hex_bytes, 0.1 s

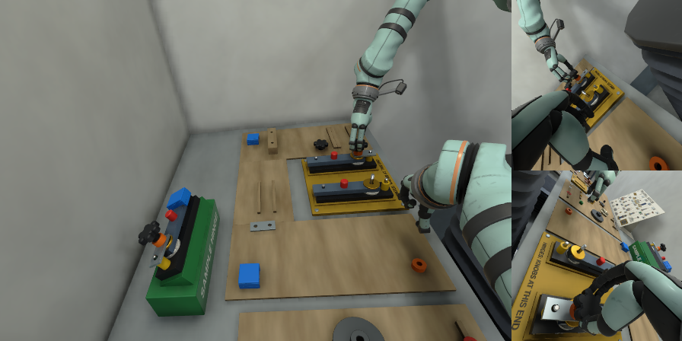R 232 419 630, 0 100 -1, -55 0 -83, 32, tips 9 15 104, 20 57 105, 6 61 106. L 244 402 350, 1 100 0, -2 0 -100, 30, tips 13 -10 91, 13 -69 91, 5 -36 62. Base. Camera 501, -7 60 79, 99 11 0

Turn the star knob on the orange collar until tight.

8008008008008008009338017F37FF80080080080280D801800800800800800800A0D800800800800800800800800800800800800
